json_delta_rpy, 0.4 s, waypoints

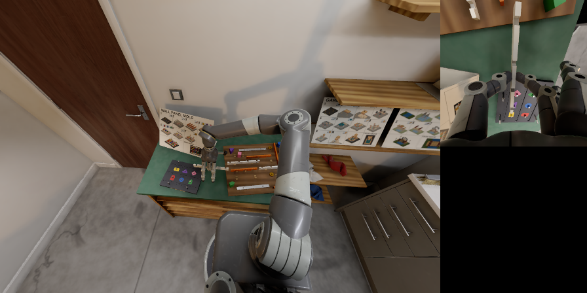R 485 269 958, -10 -1 -100, -99 3 10, 1, tips 0 -14 175, 30 100 175, 0 11 177, -30 100 175. Base. Camera 14 163 1792, 60 6 -79, 9 -100 0

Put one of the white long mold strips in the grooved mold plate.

{"arm": {"position": {"x": 11.4, "y": 142.4, "z": -4.3}, "rotation": {"roll": 0.5, "pitch": -0.2, "yaw": -6.6}, "grip": 0.00, "thumb": {"thumb_x": 0.0, "thumb_y": 21.4, "thumb_z": -10.8}, "index": {"index_x": 0.0, "index_y": -0.4, "index_z": 0.2}, "middle": {"middle_x": 0.0, "middle_y": -32.8, "middle_z": -19.0}, "ring": {"ring_x": 0.0, "ring_y": -0.3, "ring_z": 0.2}}, "base": {"forward": 0.1, "left": 0.0, "turn_left": 0.0}}
